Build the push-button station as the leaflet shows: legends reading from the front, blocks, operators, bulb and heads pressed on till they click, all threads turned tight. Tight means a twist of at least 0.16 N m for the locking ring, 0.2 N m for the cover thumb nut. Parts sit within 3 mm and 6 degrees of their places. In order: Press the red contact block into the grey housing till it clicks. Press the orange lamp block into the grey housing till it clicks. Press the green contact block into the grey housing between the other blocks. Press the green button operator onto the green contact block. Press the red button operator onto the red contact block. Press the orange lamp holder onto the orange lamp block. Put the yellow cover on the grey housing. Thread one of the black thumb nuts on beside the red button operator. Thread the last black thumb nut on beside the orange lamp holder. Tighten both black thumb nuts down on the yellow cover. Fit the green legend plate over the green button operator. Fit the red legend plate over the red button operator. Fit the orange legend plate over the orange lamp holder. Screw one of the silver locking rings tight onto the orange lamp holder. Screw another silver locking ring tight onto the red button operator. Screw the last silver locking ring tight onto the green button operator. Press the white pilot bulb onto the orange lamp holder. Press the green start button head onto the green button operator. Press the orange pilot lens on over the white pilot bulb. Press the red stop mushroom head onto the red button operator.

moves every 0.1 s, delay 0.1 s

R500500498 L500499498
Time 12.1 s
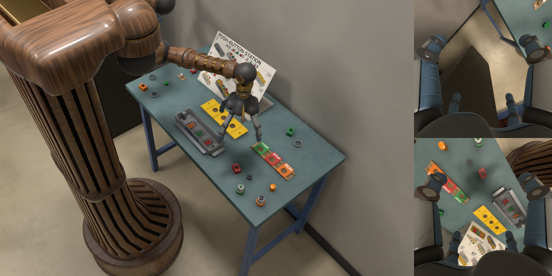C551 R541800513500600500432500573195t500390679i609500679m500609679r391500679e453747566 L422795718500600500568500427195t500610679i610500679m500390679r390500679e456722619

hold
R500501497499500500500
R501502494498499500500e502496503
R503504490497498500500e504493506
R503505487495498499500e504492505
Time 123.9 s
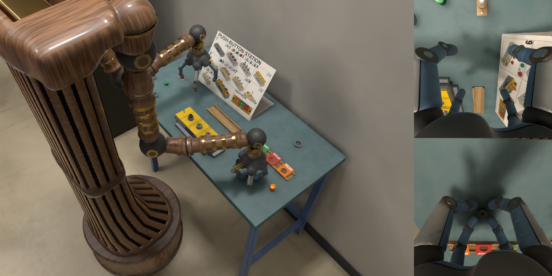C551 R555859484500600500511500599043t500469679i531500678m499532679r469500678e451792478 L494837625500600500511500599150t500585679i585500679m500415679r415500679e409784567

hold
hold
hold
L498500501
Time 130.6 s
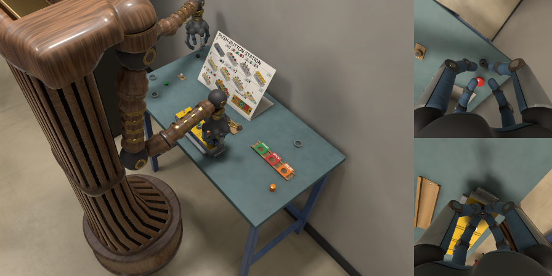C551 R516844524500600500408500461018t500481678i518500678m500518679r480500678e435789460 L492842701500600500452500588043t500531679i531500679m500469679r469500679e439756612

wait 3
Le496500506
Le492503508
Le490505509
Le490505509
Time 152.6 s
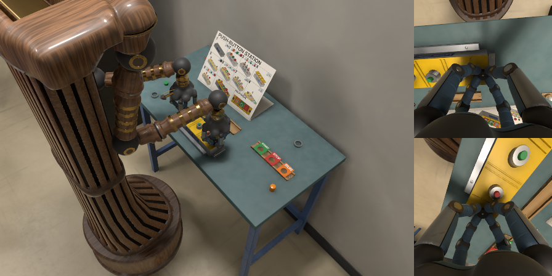C551 R516845524499600501596500528018t500481678i519499678m501519678r481501678e424789478 L477844574500600500404500528018t500519679i519500679m500481679r481500678e375792572

R499498499500547500500e494499513 L498499500500545500500
R499498500500547500500t500512494i483502491m497483491r517497491 L498499500500545500500
R499499500500546500500 L499499500500545500500
R499499500500546500500 L499499500500545500500
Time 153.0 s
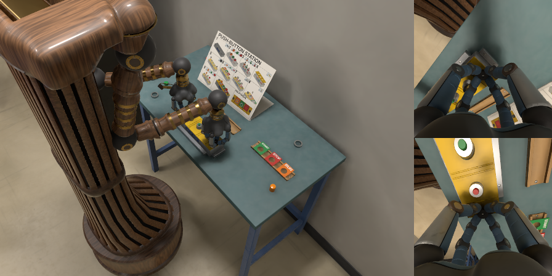C551 R516845524500600501590501457018t500481679i518499678m500519678r480500679e421789484 L477844574500600500444500583018t500519679i519499679m500481679r481500679e375792572

R498498499500547500500 L499499500500546500500
R498499499500547500500 L499499500500546500500
R498499500499546500500e493497517 L499499500500545499500i482502490r517498490
R499499500499546500500 L499499499500545499500
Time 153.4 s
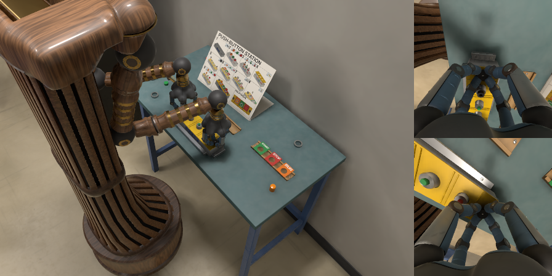C551 R516845524500600501539501408018t500481679i518500678m499519678r480500679e419788489 L477844575500600500512500599018t500519679i519499679m500481679r481500679e375792572

R499499501500547499500i484500491m500483491r518498490 L498499499500545500500
R499499501500547499500 L498499500500545500500
R498499500500546500500 L499499500500545500500
R499499500500547500500 L499499499500543500500
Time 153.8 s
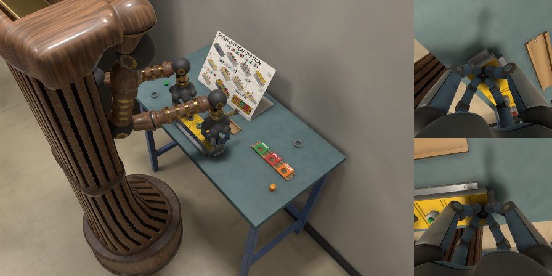C551 R516845524500600500468500405018t500481679i518500678m500519679r480500679e416787497 L477844575500600500573500568018t500519679i519500679m500481679r481500678e374792572

R499499500500549500500 L499499499500536499500
R499499500499547500500 L499499499500526499500
R499499500499539500500 L499499500500513500500
R499499500500527499500
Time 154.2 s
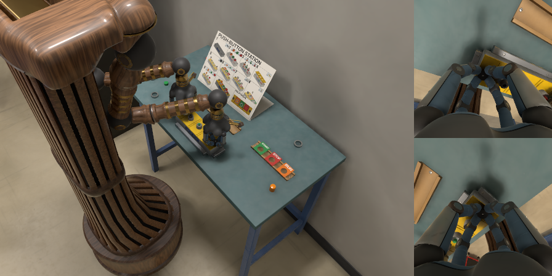C551 R516845524500600500413499450018t500481679i518500678m500519679r480500679e414784507 L477844575500600500597500526018t500519679i519500679m501481679r481500678e374792572

R499499500500513499500
hold
hold
R499498500500499500500t500508496i490500495m500489494r512499494e501499503 Lt500492496i488501494m501511494r511500494
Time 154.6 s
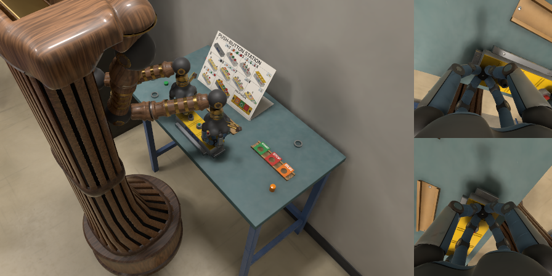C551 R516845524500600500406500467018t500481679i518500678m500519679r480500679e413783511 L477844575500600500597500526018t500519679i519500679m501481679r481500678e374792572

R499498500500498500500t500502499i498500499m500497499r503500499e500498507 L499498499500499500500t500498499i497500499m500503499r503500499
R499497500500498500500t500499500i501500500m500501500r499500500e500498508 L499497499500498500500t500501500i501500500m500499500r499500500
R499495500500496500500t500498500i501500500m500501500r499500500e500498508 L499495500500496500500t500501500i501500500m500499500r499500500
R499493500500490500500i501500499m500501499r498500499e500498507 L499493500500490500500t500502499i501500499m500498499r498500499
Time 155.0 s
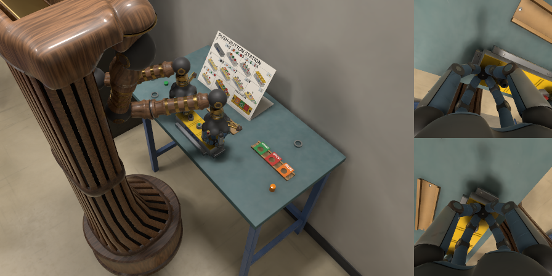C551 R516844524500600500407500464022t500479679i520500679m500521680r479500680e413782514 L477844575500600500596500528022t500520679i521500680m501479679r479500679e374792572

R499492500500483500500t500498499i502500499m500502499r498500499e500499504 L499492499500483500500t500502499i502500499m500498499r498500499
R499495499500470500500t500494500i507500499m500507499r493500500e502504489 L499495499500470500500t500507500i507500500m500494500r494500500
R499499499500458500500t500494500r494500500 L499498500500459500500
R499500499501453500500m500505500r496500500 L499499499500454500500m499496500
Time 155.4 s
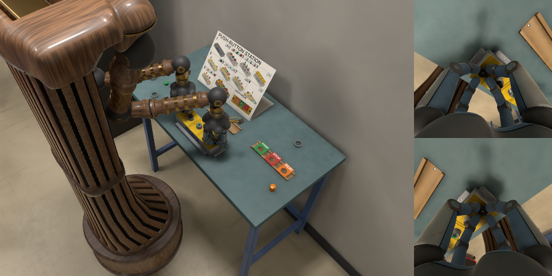C551 R516842524500600500426500433030t500475679i524500678m500525678r475500679e413782514 L477842575500600500580500561030t500525679i524500679m501475679r475500678e375792572

R499500498501453500500 L499499499501453500500
R499499499500453500500 L499500499501454500500
R499499500500453500500 L500500500500454500500m500499500
R500499500501453500500 L499499500499453500500
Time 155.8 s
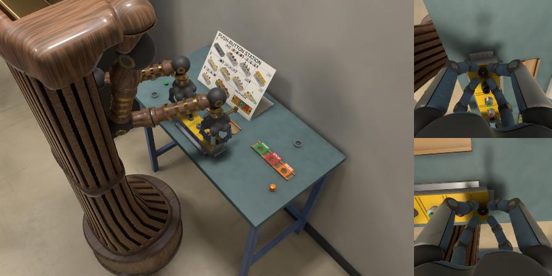C551 R516842524501600500491500400036t500473679i528500678m500528678r472500679e415785501 L477842574500600501520499598035t500528679i528500679m500473678r473500679e375792572

R499500499500453500500 L499499500500453500500
R499500499500453500500 L499500500500454500500
R499499500500453500500 L499499499500454500500
R499499499500453500500e507503488 L499499499500454500500
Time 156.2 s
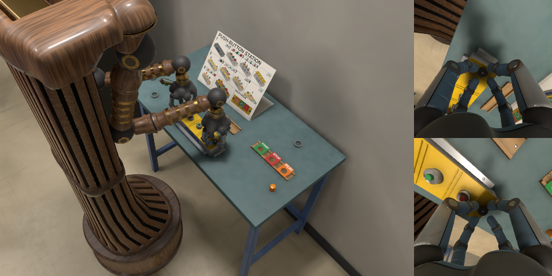C551 R516842524501600500560500420036t500473679i528500678m500528678r472500679e418787492 L477842575500600500450500586036t500528679i528500679m500472679r473500679e375792571

R499499499500453500500 L499499500500454500500
R499499500500452500500 L499500500500453500500
R499499500500452500500 L499500500500453500500
R499500500500453501500 L499499500500454500500
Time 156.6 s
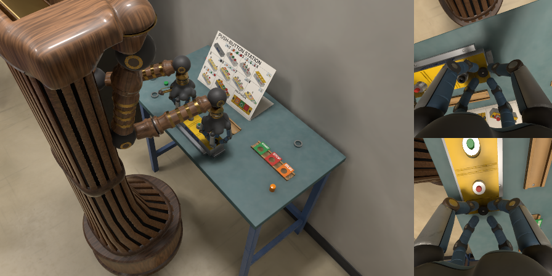C551 R516842524501600501598500482036t500473679i528500678m500528678r472500679e420789485 L477842574499600500405499531036t500528679i528500679m500472679r473500679e375792571

R499500500500453501500 L499499500500454500500
R499499500501453500500 L500499500500453499500
R499499499501453500500 L499499500500453499500
R499499499500453500500e505501494 L498500500500454500500
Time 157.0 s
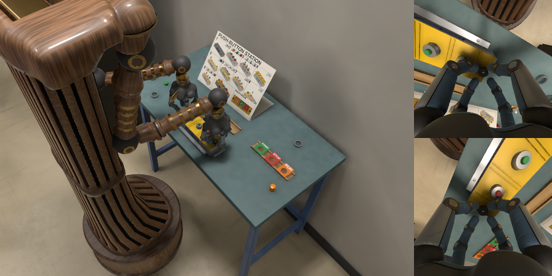C551 R516842524500600501585500553036t500473679i528500678m500528678r472500679e423789480 L477841575500600500408500460036t500528679i528500679m500472679r473500679e375792571

R498499500500453500500 L499500500500454500500
R499500500500453499500 L499499500500454500500
R499500500500453499500 L499499499500453499500
R499499500500453500500 L499499499500453499500
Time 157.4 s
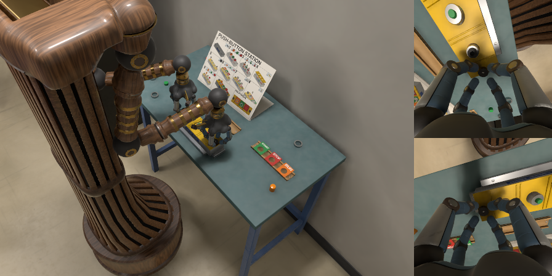C551 R516842524499600501527499596036t500473679i528500678m500528678r472500679e425790476 L477841575499600500458500409036t500528679i528500679m500472679r473500679e375792571

R499499500500452500500 L498500500500454500500
R499499500500452500500 L498500500500454500500
R499499500500453499500 L499499500500453499500
R499499500500453499500 L499499500500453499500
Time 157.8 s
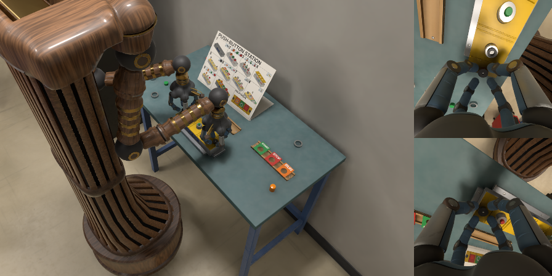C551 R516842524499600500455500589036t500473679i528500678m500528678r472500679e428790472 L477842574500600500529500404036t500528679i528500679m500472679r473500679e375792571

R498499500500453500500 L498500500500454500500
R498499500500453500500e504500495 L498502500500454500500
R499500500500453500500 L499504500500456500500
R499502500501452500500 L499505500500464500500
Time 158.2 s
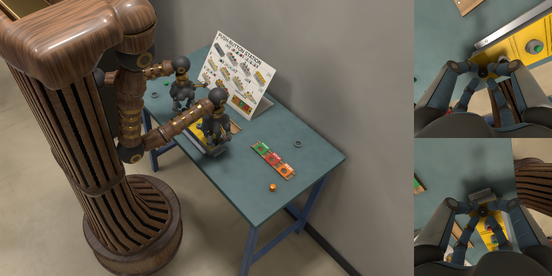C551 R516842524499600499407500536036t500473679i528500678m500528678r472500679e430790469 L477842574500600500585500447036t500528679i528500679m500472679r473500679e375792571

R499503500501452499500 L499504500500473499500
R499504499500459499500 L499503499500485499500
R498504499500470500500
R498503500500483500500 L498499500500500500500
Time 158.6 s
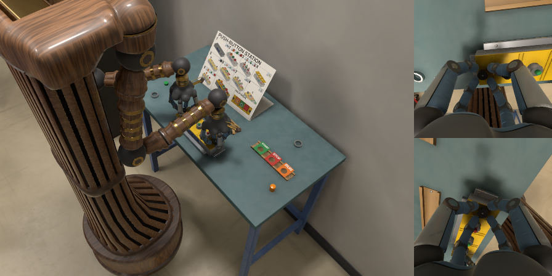C551 R516844524500600500405500470036t500473679i528500678m500528678r472500679e432790465 L477844574501600500598499479036t500528679i528500679m500472679r473500679e374792571

R499501500
hold
hold
Rt500502500i499500500m500499500r501500500 L499500500500501500500t500498500i497500500m500502500r502500500
R498499500500502500500t500505500i496500500m500496500r504500500 L499501500t500495500i494500500m500504500r505500500
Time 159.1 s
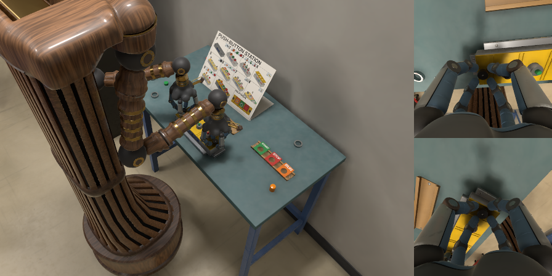C551 R516845524500600500408500461036t500473679i528500678m500528678r472500679e433789464 L477844575500600500598500479036t500528679i528500679m500472679r473500679e374792571

R498499500500503500500 L499500500500502500500t500495500m500504500
R499499500500504500500t500505500i496500500m500496500r504500500 L498499500500504500500t500495500i494500499m500505500r505500500
R499499500500509500500t500505500i496500500m500496500r505500500 L498499499500509500500t500495500i494500499m500505500r506500500
R498499500500517500500t500505500i496500500m500496500 L499500499500517500500t500495500i494500500m500505500
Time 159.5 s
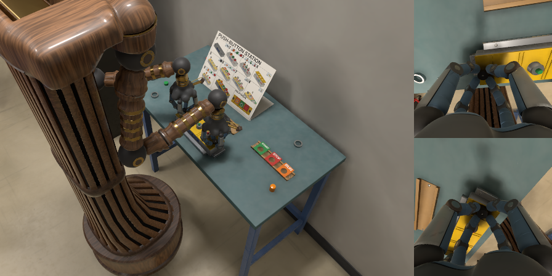C551 R516845524500600500406499465027t500478679i524500678m500524679r476500679e433789464 L477844575500600500597500475027t500522679i522500679m500476679r477500679e374792571

R498499500500530500500t500500499i496500500m500495500r505500500 L499500500500530500500t500500499i499500500m500505500r501500500
R499500499500542500500t500500499i496500500m500495500r500499500 L498500500500540500500t500497498i494501497m500505497r506500497
R499500499500546500500i495500500m500500499 L498500500500544500500t500493496i488501493m501511494r513499493
R499500499499547500500t500505498i496500498m500495497r506499497 L499500500500545500500t500488493i482501489m501516490r518499489
